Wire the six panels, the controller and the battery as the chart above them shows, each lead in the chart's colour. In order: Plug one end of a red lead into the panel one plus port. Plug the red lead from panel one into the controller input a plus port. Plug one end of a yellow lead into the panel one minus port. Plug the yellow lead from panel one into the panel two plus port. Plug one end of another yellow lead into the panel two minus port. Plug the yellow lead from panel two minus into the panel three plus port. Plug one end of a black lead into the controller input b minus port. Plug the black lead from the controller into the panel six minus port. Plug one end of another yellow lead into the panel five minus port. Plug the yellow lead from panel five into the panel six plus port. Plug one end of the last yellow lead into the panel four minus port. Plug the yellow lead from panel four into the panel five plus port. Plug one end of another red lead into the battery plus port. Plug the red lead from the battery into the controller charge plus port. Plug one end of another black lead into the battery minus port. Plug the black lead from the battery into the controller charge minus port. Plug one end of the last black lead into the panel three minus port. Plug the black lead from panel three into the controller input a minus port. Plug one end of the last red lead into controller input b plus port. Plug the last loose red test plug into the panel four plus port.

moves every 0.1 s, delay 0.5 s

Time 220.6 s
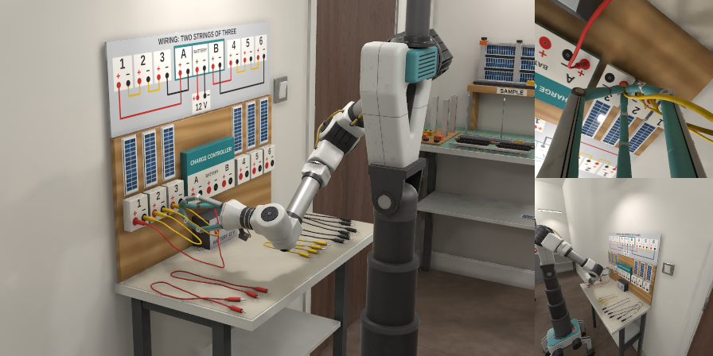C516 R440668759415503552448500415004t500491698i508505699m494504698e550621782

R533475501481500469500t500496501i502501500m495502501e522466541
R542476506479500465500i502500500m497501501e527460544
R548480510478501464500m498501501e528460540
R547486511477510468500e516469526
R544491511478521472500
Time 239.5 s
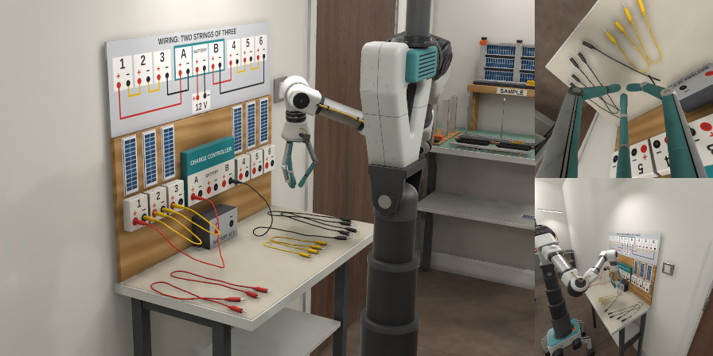C516 R523668813501600504404500527011t500486699i511506699m491505699e612619796

R538525497500545500500
R535526498500543500500
R528524499500539500500
R520521499500533500500
R512518498500523499500
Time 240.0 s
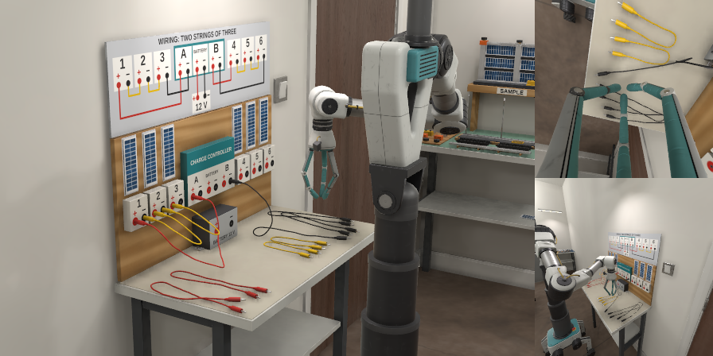C516 R541676812500600500434500575013t500487700i511507700m489506700e631609797

R507514498501514499500
hold
hold
hold
R500499499500500500500
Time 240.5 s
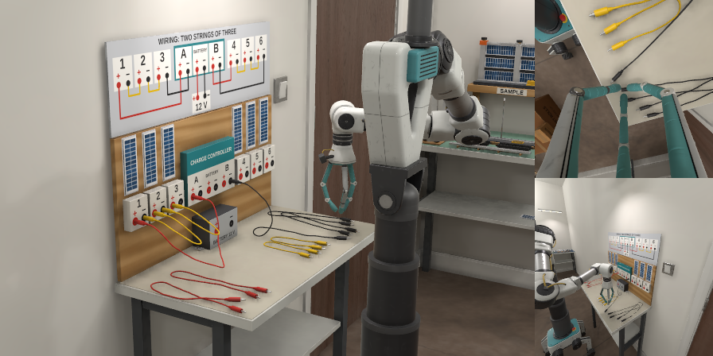C516 R555687812499600499493501600013t500487700i511507700m489506700e643617783

hold
hold
hold
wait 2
R499498499
hold
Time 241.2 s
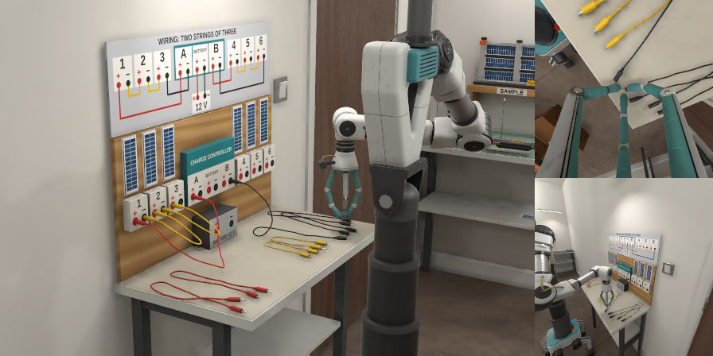C516 R556691811500600500502500600013t500487700i511507700m489506700e643618782

hold
R500499499
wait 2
R494511494500503500500
R487524490500506500500
R485534487500507500500
R487535489501506500500
R493528493
R497519496
